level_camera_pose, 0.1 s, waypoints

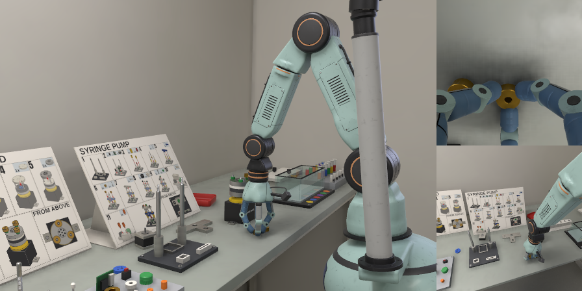R 121 426 1279, 0 100 0, -88 0 -48, 17, tips 0 -17 146, 14 7 146, -14 8 146. Base. Camera 1340, 0 13 99, 100 -1 0
R530606570500600500412500452017t500500500i500500500m500500500 B500500500

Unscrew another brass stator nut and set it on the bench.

R530606570500600500412500452024t500496500i503502500m496502500
